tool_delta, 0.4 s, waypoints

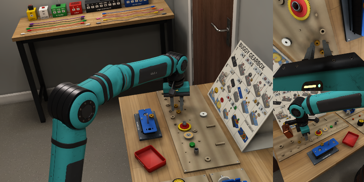R 91 887 1260, 0 100 0, -100 0 5, 27. Camera 928, -5 53 85, 99 10 0

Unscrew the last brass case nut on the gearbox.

R525537466500500610500
